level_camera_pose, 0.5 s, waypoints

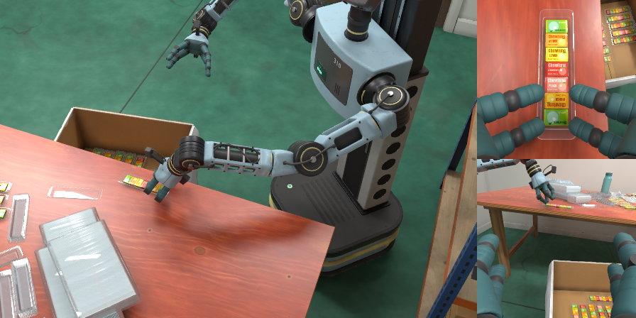R -149 1275 1526, -20 7 -98, -98 -8 19, 112, tips 19 -66 131, 19 66 131, -19 66 131, -19 -66 131. L -219 1314 1053, -51 84 19, 36 1 93, 20, tips 19 18 109, 19 -18 109, -19 -19 109, -19 20 109. Camera 2084, 1 75 66, 100 -1 0
R463819631480507402402492519112t500500500i500500500m500500500r500500500 L445828513449584519536501593020t500500500i500500500m500500500r500500500

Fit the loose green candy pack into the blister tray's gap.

R463819631480507402402491519112 L444829514449584520536500593003t500491500i500509500m500509500r500491500
